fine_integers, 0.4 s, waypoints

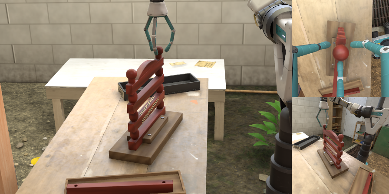R 468 -373 1053, 0 0 -100, -70 71 0, 54, tips 0 -33 199, 29 17 199, -29 16 199. Base. Camera 494 1457 1612, 2 -92 -39, -100 0 -4
46784,-37340,105291,-11926,29062,-2,5355,0,-3331,19929,2863,1656,19938,-2884,1633,19924,0,0,0

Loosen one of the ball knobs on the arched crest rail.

46784,-37140,105291,2695,31300,10,5334,0,-3336,19925,2778,1681,19936,-2947,1683,19921,1,-7,0
